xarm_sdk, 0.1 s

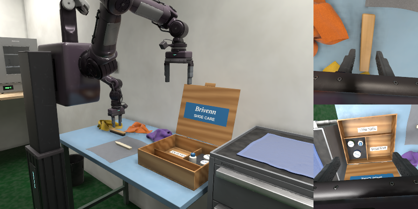R 310 -438 422, 0 0 -100, 0 100 0, 110. L 428 183 62, 0 0 -100, -100 -4 0, 42. Base. Camera -444 -1035 523, 71 68 -21, 69 -72 0
right.set_servo_cartesian([309.6, -438.3, 422.1, 179.9, -0.1, 180.0])
right.set_gripper_position(850)
left.set_servo_cartesian([428.4, 182.9, 62.4, 179.8, 0.0, -87.6])
left.set_gripper_position(328)
base.move(0.0, 0.0, 0.0)

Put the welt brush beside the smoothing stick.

right.set_servo_cartesian([309.6, -438.1, 422.2, 179.9, -0.1, 180.0])
left.set_servo_cartesian([428.2, 182.8, 57.7, 179.8, 0.0, -87.6])
base.move(0.0, -0.1, 0.0)
